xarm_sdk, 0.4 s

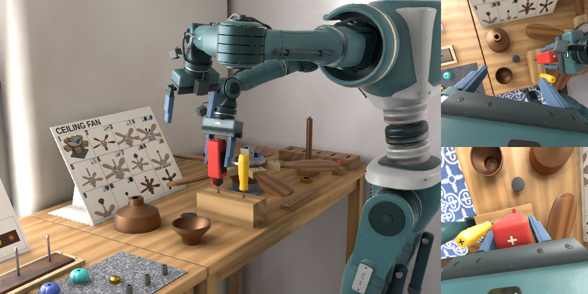R 466 148 944, 0 27 -96, 100 -1 -1, 58. L 446 297 1102, 31 -15 -94, -42 -91 0, 110. Base. Camera -422 1430 1358, 55 -80 -23, -83 -56 -1
right.set_servo_cartesian([465.6, 148.0, 943.5, -179.7, -15.4, 89.5])
right.set_gripper_position(447)
left.set_servo_cartesian([446.2, 297.0, 1102.2, 179.9, -20.2, -25.1])
left.set_gripper_position(848)
base.move(0.0, 0.0, 0.0)

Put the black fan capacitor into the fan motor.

right.set_servo_cartesian([463.4, 113.1, 959.5, -179.7, -15.3, 89.5])
left.set_servo_cartesian([446.3, 297.1, 1102.2, 179.9, -20.1, -25.1])
left.set_gripper_position(850)
base.move(0.0, 0.1, 0.0)
